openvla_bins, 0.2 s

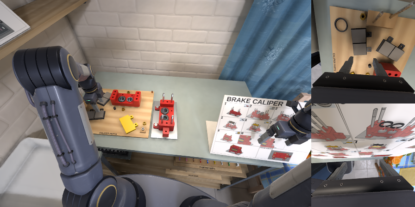R 493 158 568, 0 64 77, 100 6 -6, 100. L -311 9 760, 0 63 77, 4 -77 63, 60. Base. Head 12 50. Camera 1501, 0 -64 -77

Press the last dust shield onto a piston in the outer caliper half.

128 128 128 128 128 128 232 100 148 116 128 115 112 138 128 128 128 128 128
